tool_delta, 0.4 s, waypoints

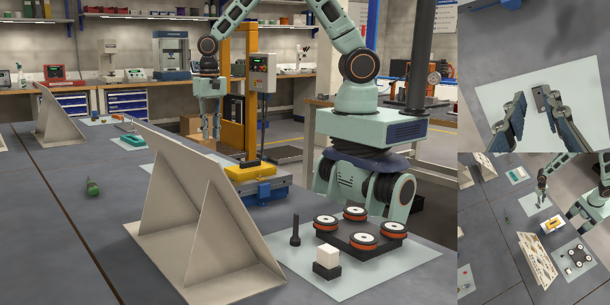R -61 286 1334, 1 100 0, -85 0 -53, 26. Base. Camera 442, 0 26 97, 100 0 0

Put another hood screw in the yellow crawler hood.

R422500517500499500500 B500500500
